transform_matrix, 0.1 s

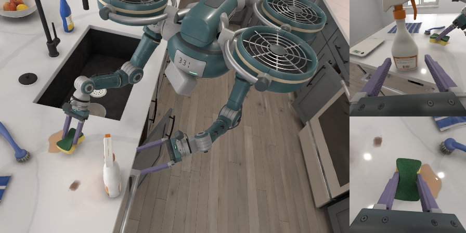R 497 -296 293, 60 5 -80, 8 -100 -1, 40. L 458 16 372, 64 -70 -30, -74 -68 0, 80. Camera 807 208 1131, -60 -19 -77, -47 87 15
right matrix: 0.795 0.078 0.602 0.497 0.058 -0.997 0.053 -0.296 0.604 -0.007 -0.797 0.293; gripper: 0.040
left matrix: 0.206 -0.738 0.643 0.458 -0.223 -0.675 -0.703 0.016 0.953 0.001 -0.304 0.372; gripper: 0.080

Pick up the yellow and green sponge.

right matrix: 0.795 0.066 0.603 0.497 0.052 -0.998 0.040 -0.297 0.604 -0.001 -0.797 0.293; gripper: 0.047
left matrix: 0.206 -0.738 0.642 0.458 -0.224 -0.675 -0.704 0.016 0.953 0.002 -0.304 0.372
